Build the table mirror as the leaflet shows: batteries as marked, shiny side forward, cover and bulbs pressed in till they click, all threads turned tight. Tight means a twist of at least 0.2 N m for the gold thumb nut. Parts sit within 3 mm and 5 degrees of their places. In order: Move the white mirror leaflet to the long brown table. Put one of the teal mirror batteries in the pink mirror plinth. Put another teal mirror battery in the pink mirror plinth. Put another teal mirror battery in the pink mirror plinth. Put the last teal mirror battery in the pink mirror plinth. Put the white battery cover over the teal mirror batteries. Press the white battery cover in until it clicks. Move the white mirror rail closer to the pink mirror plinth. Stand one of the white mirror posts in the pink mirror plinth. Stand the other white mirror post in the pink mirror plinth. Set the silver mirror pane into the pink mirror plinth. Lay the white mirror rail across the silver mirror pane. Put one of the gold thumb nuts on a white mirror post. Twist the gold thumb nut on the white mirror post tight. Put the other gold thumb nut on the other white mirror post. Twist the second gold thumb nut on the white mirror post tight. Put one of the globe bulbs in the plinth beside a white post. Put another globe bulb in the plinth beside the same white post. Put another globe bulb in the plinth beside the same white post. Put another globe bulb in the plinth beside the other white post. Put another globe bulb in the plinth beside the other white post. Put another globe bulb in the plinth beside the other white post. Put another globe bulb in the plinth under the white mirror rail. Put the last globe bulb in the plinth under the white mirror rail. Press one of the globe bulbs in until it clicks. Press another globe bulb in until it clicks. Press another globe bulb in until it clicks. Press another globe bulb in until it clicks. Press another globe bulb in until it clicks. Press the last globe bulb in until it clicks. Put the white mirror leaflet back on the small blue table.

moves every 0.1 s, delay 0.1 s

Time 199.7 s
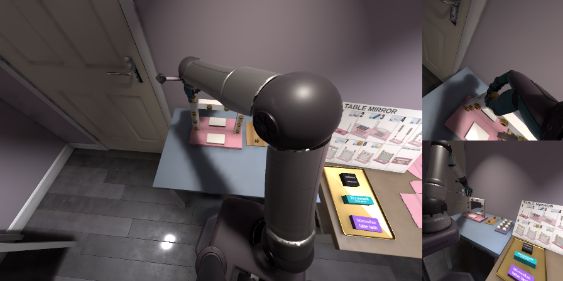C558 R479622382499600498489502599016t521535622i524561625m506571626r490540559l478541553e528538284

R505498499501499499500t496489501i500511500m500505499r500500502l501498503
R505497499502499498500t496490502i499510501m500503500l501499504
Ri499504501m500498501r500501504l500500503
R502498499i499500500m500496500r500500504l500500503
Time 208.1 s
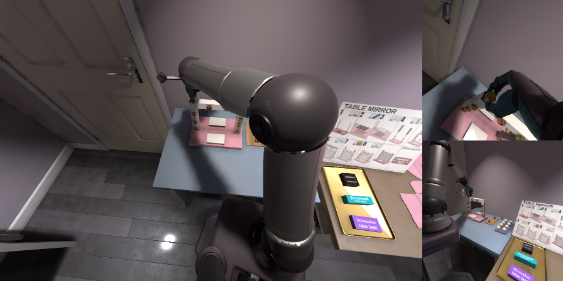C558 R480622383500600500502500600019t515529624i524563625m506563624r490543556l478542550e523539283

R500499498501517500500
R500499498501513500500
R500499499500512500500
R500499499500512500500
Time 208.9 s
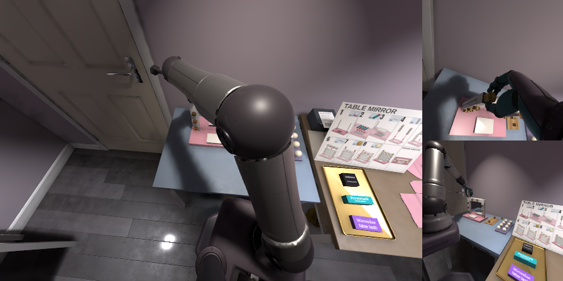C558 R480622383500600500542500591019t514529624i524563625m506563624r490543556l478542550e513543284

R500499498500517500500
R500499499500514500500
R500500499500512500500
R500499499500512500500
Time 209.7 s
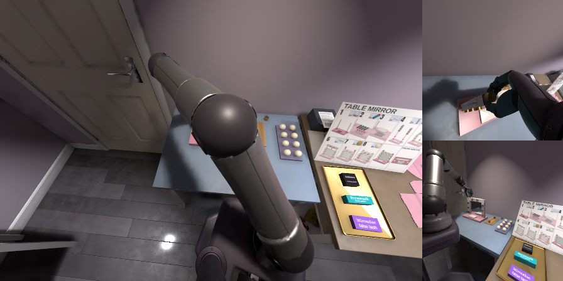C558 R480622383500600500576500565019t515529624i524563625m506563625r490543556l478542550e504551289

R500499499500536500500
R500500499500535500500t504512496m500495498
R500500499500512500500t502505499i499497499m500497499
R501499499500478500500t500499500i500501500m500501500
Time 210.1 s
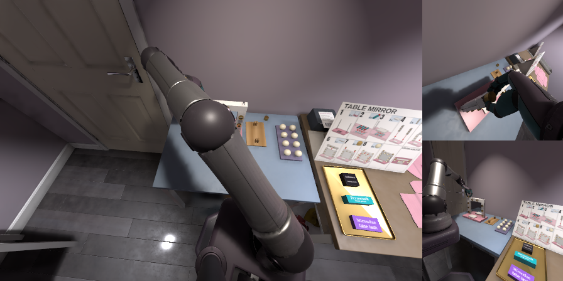C558 R480622383500600501595499531019t515529624i524563625m506563625r490543556l478542550e499561296

R501499499500448500500t500497500i500503500m500502500
R501499498500433500500t500496500i500504500m500504500
R501499498500428500500t500494500i500507500m500506500r500498502l500499501
R501499497500426500500i500505500r500498506l501498505
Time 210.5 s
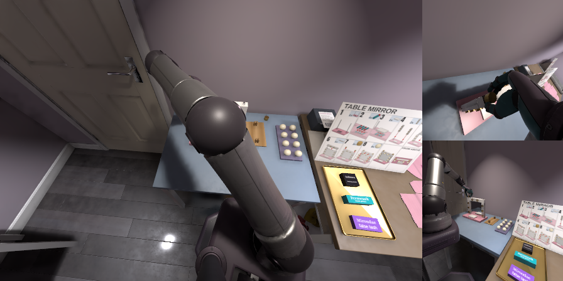C558 R480622384500600500567500575026t515525624i524567625m505567625r490543556l478542550e509546285

R501499497501429501500t500498500m501503500r500500505l500499504
R501499497501434501500r500499503l500500505
R501498498501438501500r500500502l500499504
R501497499501441501500r500500502l501499504
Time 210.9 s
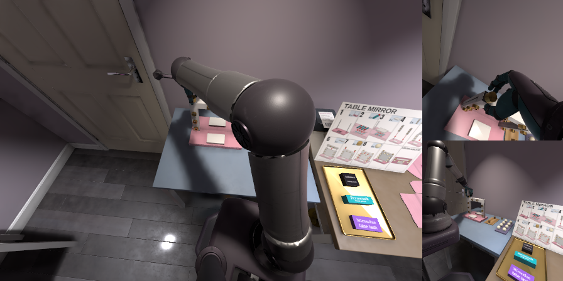C558 R480623383500600499494501600033t515522624i524571625m506571625r490541561l478540556e528538285

R502497500501442501500i500498500r500500505l501499503
R502497500501441501500t500504500i500495500m500496500
R502497500501438502500i500495500
R502495501501445503500i500494500m500496500e555536547
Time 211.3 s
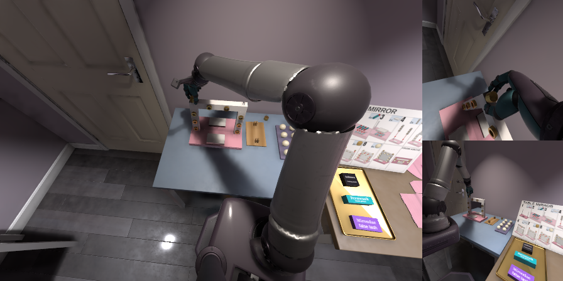C558 R480623383502600499433502574029t515524624i524568626m506569625r490540566l479539560e547542296

R503495501501463503500t498499500i500494500m501500500
R502495500501481503500i500494500m501499500
R502496499t491502499i500498499m501498499
Rt496508498i499496498m500495498r500500498l500500499
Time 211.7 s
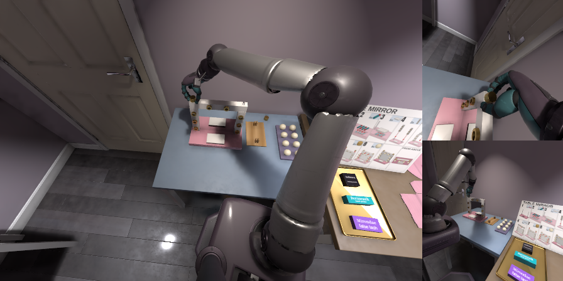C558 R480622383500600500409500542028t517523624i524563626m507569626r490540566l479539560e556549304

Rt500514497i498494497m500493497r500500497l501500497
Rt501514497i498492498m500493498
R501498499500501500500i499491498r500500497l501501497
R501499499500511500500t500512497i499490497r500500497l501501497
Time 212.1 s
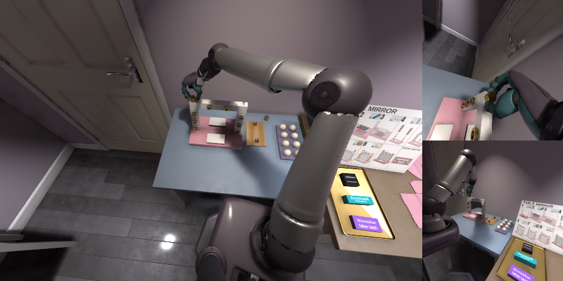C558 R480622383499600500409499541020t516529623i524564625m507564624r490540563l479539557e557549304

R501499499500522499500m499495498
R501499499500531499500r500500497l500500498
R501499499500534500500t501510498i498493498m500496499l500500498
R501499499500529500500t502508498m500497499r500501497l500500498
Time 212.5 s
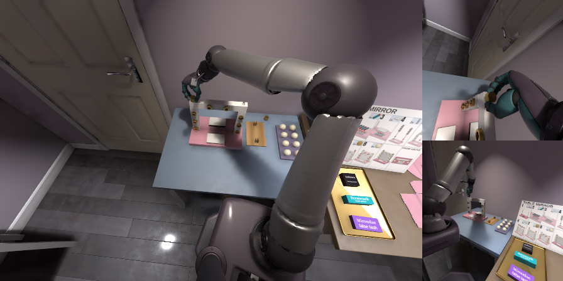C558 R480622383500600500421500562019t515528623i524562625m506564624r490540560l479540554e550543298

R501499499501522500500i498494498r500501497l500501498
R501499499501516500500m500497499
R501499499501513500500r500501498l500501499
R501499499500512500500
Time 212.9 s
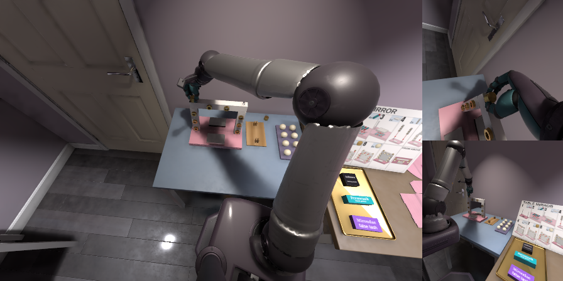C558 R480622383500600500440500580020t515528624i524563625m506564624r490541557l478541552e544540292

R501499499500513500500
R501499499500519500500t502509498i499493498r500502499l500501499
R501499499500526500500
R501499498500526500500t502508498
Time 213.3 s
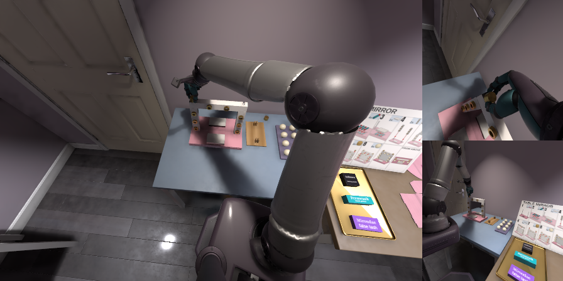C558 R480622383499600500455500589020t515528624i524563625m506564624r490543556l478542551e537538288

R501499498501521500500
R501499499501516499500
R501499499501513499500
R501499499500497500500t503509498
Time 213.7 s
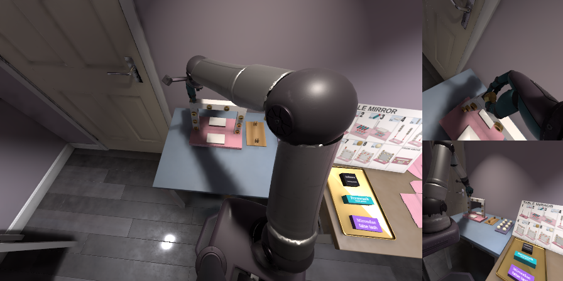C558 R480622383500600500477500597020t515528623i524562625m506564624r490544555l478542550e530538285

hold
hold
hold
hold
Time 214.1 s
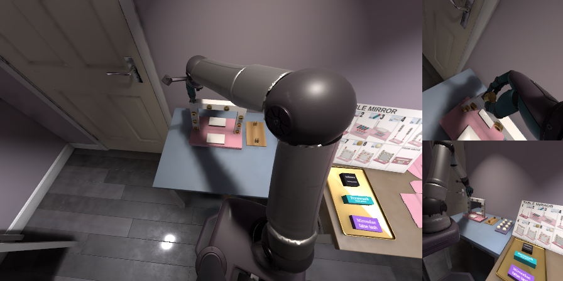C558 R480622383499600500473500596020t516528624i524563625m506564624r490544555l478542550e532538286

Rt501506499i499496499m500498500
R501498498t500501500i500499500m500499500
Rt500498500i500502500m500502500
Rt500496500i500504500m500504500
Rt500496500i500504500m500504500
R500499498t500498500m500503500
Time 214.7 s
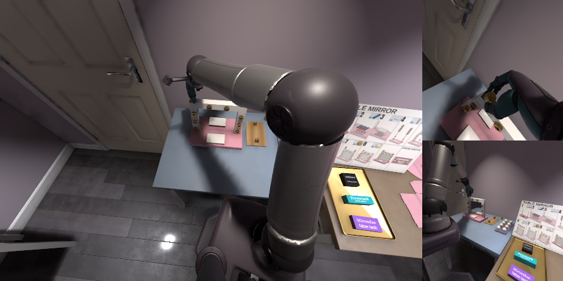C558 R480622383499600500473500596027t516524624i524566626m506568625r490544555l478542550e532538286

Rt500499500i500505500m500502500r500499502l500499501
R500499498m500502500r500498506l501498505
Rt499499501m500502501r500498504l500498504
Rr500497504l501498506
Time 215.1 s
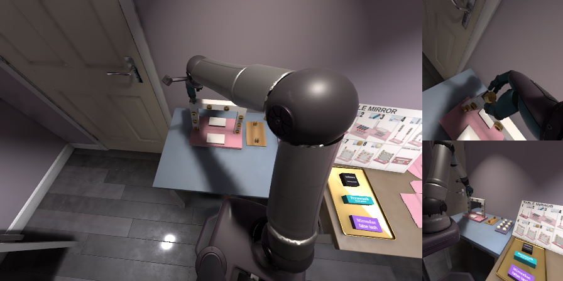C558 R480622383499600500473500596032t516523624i524571626m506570625r490542560l478540554e532538285

Rr500498504
Rl501500504
Rl500500502
Ri499500500r500500502
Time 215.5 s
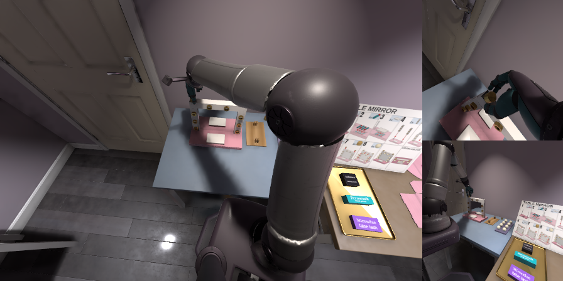C558 R480622383499600500473500596033t515523625i524571626m507571625r490539565l478539559e532538285

R501499499l500500501
hold
Rr500501501
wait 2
Rt500506500i500494500m500495500
R500500499
Rt500506500i500494500m500495500
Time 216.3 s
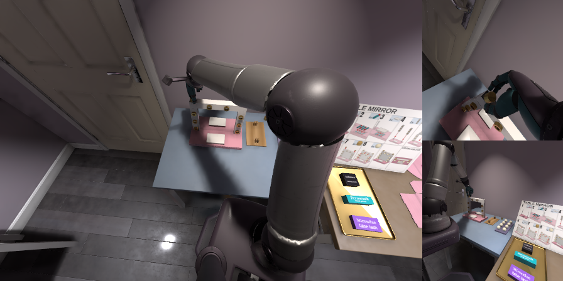C558 R480622383499600500473500596025t515527625i523567626m506567626r491540566l479539560e532538285

Rt500506500i500494500m500494500
Rt500501500i500494500
Rt500503499i500498499m500499499
R501500499500504500500t501514496i499494498m499495497r500500499l500500499
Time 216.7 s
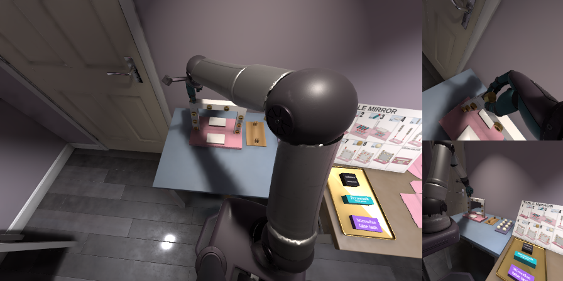C558 R480622383499600500473500596022t515527625i524563626m507564626r491540566l479539560e532538286

R501500498500508500500t503526491i498489496m499490495r500500497l501500497
R501499499500513500500t503533487i498485495m499486494
R501499499500517500500r500500497
R501499499500521499500i498484494m500486494r499500497l500500498
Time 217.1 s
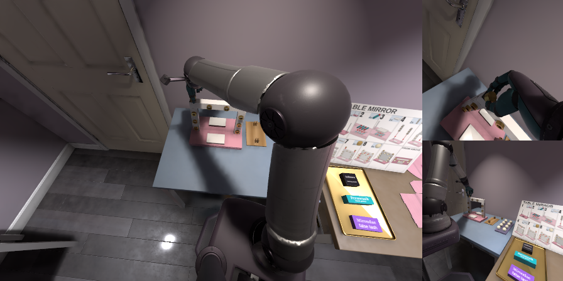C558 R480622383499600500485500599018t514530624i524563625m506564625r491540563l479539557e529538284

R501499499500523499500t505531487l500500498
R501498499501524499500r500500497l500500498
R501498499501524500500t507531487i497486495r500501497l501501498
R501498499501524500500
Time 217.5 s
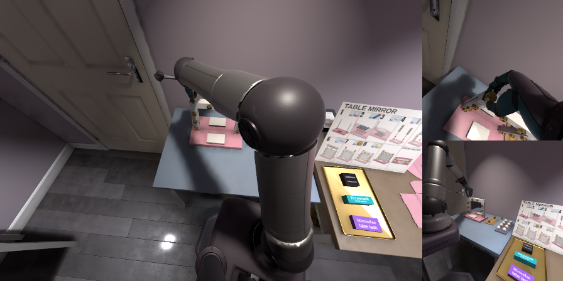C558 R480622383500600500511500599017t512531624i525562625m507564625r490540559l479540554e521539282

R501498499500523500500t508531488i496486495m499485494r500501497l500501498
R501498499500521500500
R502499499500519500500
R502499499500518500500t509531487r499501499l500501498
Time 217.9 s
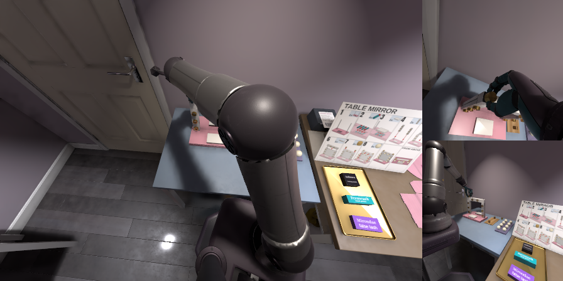C558 R480622383500600500535500594017t512531624i524562625m507564625r490541557l479541552e515542282

R502499499500517500500
R502499499500515499500
R502499499500513499500t509531487i497485494r500502499
R501499499500509500500
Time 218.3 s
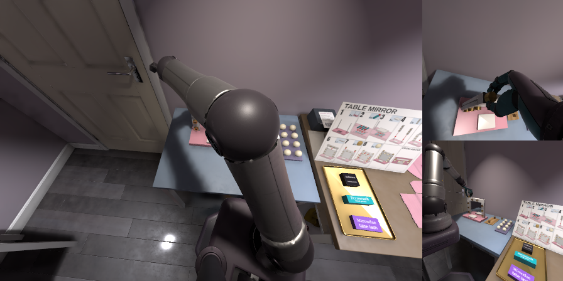C558 R480622383500600501551500586017t513530624i524562625m507564625r490542556l478542551e511544284

hold
hold
hold
Rt511531487
hold
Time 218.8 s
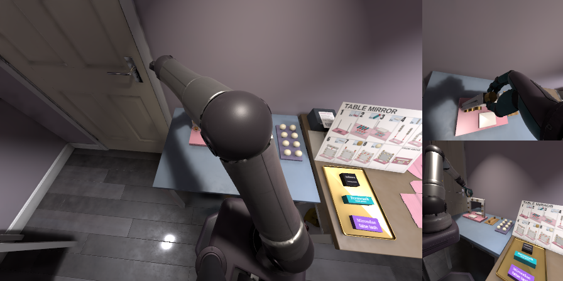C558 R480622383500600501554500584017t512530624i524562625m507564625r490543556l478542551e510545284

hold
R502499499500505500500
R502499499500510500500
R502499499500514500500
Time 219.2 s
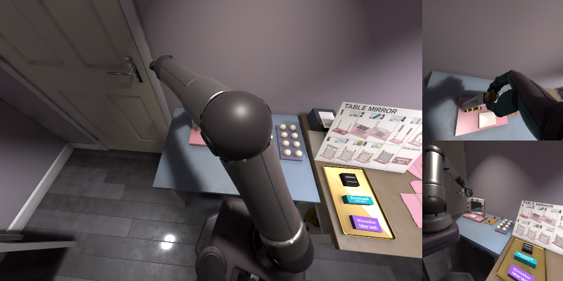C558 R480622383500600501556500583018t513530624i524562625m507564625r490543556l478542551e510545284

R502499499500515500500
R502499499500516500500
R502498498500516500500t511532486
R502499498500516500500
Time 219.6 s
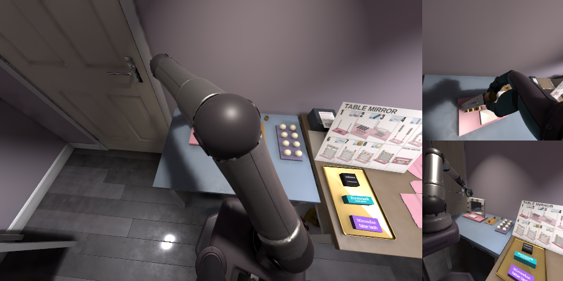C558 R480622383500600501567500574017t513530624i524562625m507564625r490543556l478542551e507548286

R502499498500515500500
R502499498499511500500
R501499498500500500500t512532487m498484493
hold
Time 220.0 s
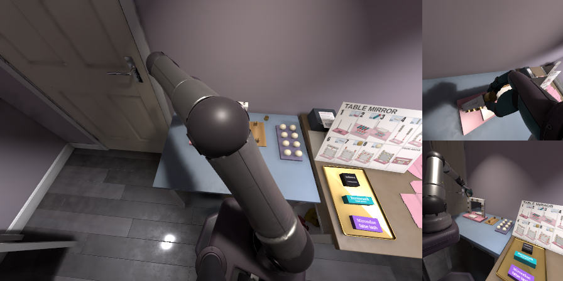C558 R480622383500600500579500562017t513530624i524562625m507564625r490543556l478542551e504551288

hold
hold
R501499499500500500500
Rt511529488i497486495m500487494
